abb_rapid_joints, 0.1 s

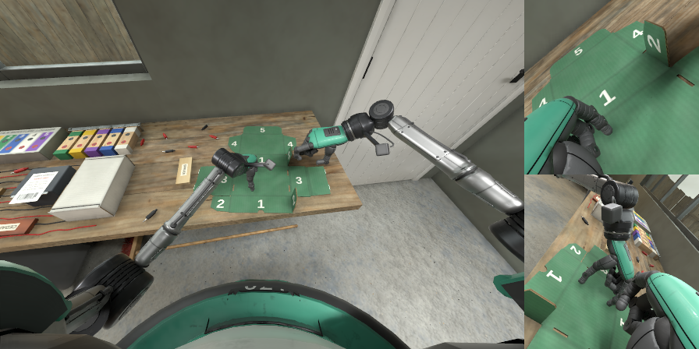R joints 48 49 -49 90 109 -69 -67, 466 -137 121, 1 26 -97, 1 97 26, 32, tips 16 15 108, 16 79 109, 6 44 74, -10 40 66, -21 39 60. L joints 19 15 -34 103 9 -71 34, 483 38 17, -1 -13 -99, -99 12 0, 50, tips 17 0 125, 15 -87 126, 6 -44 74, -10 -40 66, -21 -39 60. Torso joints 334. Base. Head 1 50. Camera 92 1 534, 62 1 -79, 2 -100 0
T_ROB_R: MoveAbsJ [47.7,49.3,-48.8,90.2,109.0,-69.1,-67.4], vmax, fine, tool0;
T_ROB_R: g_MoveTo 31.7;
T_ROB_R: Set_thumb [15.5,14.7,108.1];
T_ROB_R: Set_index [15.5,79.2,109.0];
T_ROB_R: Set_middle [6.0,43.6,74.0];
T_ROB_R: Set_ring [-10.0,40.2,66.2];
T_ROB_R: Set_little [-20.9,39.0,59.6];
T_ROB_L: MoveAbsJ [18.5,14.9,-34.4,102.7,8.8,-71.4,33.8], vmax, fine, tool0;
T_ROB_L: g_MoveTo 50.3;
T_ROB_L: Set_thumb [16.6,0.0,124.5];
T_ROB_L: Set_index [14.8,-87.1,125.7];
T_ROB_L: Set_middle [6.1,-43.6,74.4];
T_ROB_L: Set_ring [-9.7,-39.9,65.7];
T_ROB_L: Set_little [-21.3,-39.5,59.8];
Set_torso [334.0];
Set_base [0.0,0.0,0.0];
Set_head [0.9,49.6];

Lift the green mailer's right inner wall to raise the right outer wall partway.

T_ROB_R: MoveAbsJ [48.1,48.5,-49.0,89.0,108.9,-69.5,-67.7], vmax, fine, tool0;
T_ROB_R: Set_thumb [15.2,14.3,108.4];
T_ROB_R: Set_index [15.7,78.7,108.3];
T_ROB_R: Set_middle [6.0,43.6,74.1];
T_ROB_R: Set_ring [-10.0,40.4,66.2];
T_ROB_R: Set_little [-21.1,39.3,59.3];
T_ROB_L: MoveAbsJ [18.3,14.8,-34.7,100.4,9.3,-70.5,33.3], vmax, fine, tool0;
T_ROB_L: g_MoveTo 60.4;
T_ROB_L: Set_thumb [15.9,4.1,124.2];
T_ROB_L: Set_index [15.8,-100.1,123.7];
T_ROB_L: Set_middle [6.1,-43.7,74.7];
T_ROB_L: Set_ring [-9.7,-39.9,65.6];
T_ROB_L: Set_little [-21.1,-39.5,59.9];
Set_base [0.1,0.0,0.0];
Set_head [1.0,49.5];
